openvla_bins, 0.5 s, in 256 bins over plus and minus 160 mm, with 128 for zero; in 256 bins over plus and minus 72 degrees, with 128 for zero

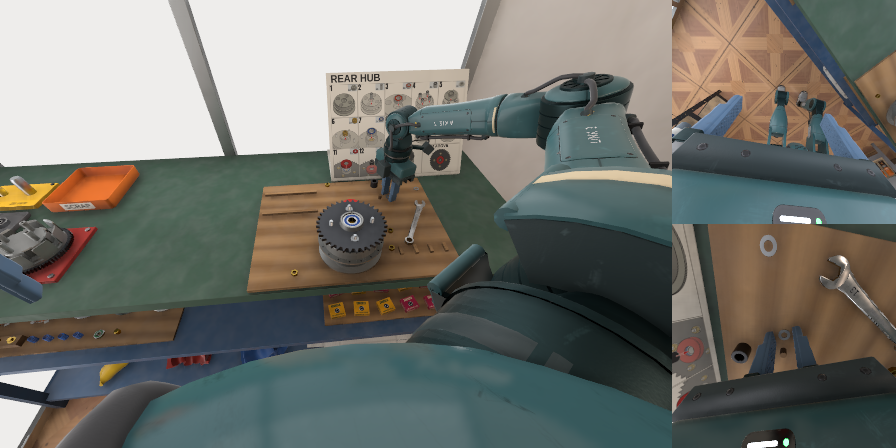R 152 -87 719, 0 69 73, 46 64 -61, 25. L -353 91 221, 0 69 73, 79 -45 42, 110. Base. Head -38 47. Camera 484, 0 -69 -73

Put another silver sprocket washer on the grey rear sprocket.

129 129 129 128 128 128 2 128 128 128 128 128 128 255 128 128 128 128 128
